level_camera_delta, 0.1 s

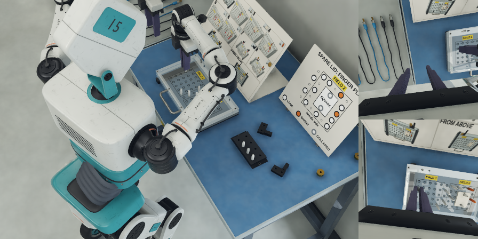R -26 1332 1197, 0 100 0, 46 0 -89, 8. L -151 1274 1348, 0 100 0, 46 0 -89, 56. Base. Camera 1402, -3 82 58, 100 4 0

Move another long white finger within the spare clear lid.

R500470489500500500492 L500500500 B500500500
